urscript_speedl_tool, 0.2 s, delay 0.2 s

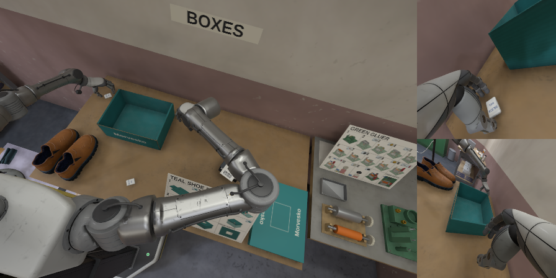R -40 792 485, 0 100 0, -72 0 69, 46, tips 13 19 134, 25 82 136, 6 82 136, -12 82 131. L -577 1039 831, 9 99 5, -86 10 -51, 61, tips 12 -12 134, 25 -90 135, 7 -90 135, -11 -90 131. Base. Camera 1062, 8 89 45, 100 -9 0

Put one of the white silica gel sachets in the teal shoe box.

speedl(in_tool([0.000, 0.000, 0.000, 0.00, 0.00, 0.00]), a=5) # right
rq_move(142) # right
set_thumb([0.000, 0.000, 0.000]) # right
set_index([0.000, 0.000, 0.000]) # right
set_middle([0.000, 0.000, 0.000]) # right
set_ring([0.000, 0.000, 0.000]) # right
speedl(in_tool([0.000, 0.000, 0.004, 0.00, 0.00, 0.00]), a=5) # left
rq_move(104) # left
set_thumb([0.000, 0.000, 0.000]) # left
set_index([0.000, 0.000, 0.000]) # left
set_middle([0.000, 0.000, 0.000]) # left
set_ring([0.000, 0.000, 0.000]) # left
set_base([0.000, 0.000, 0.00])
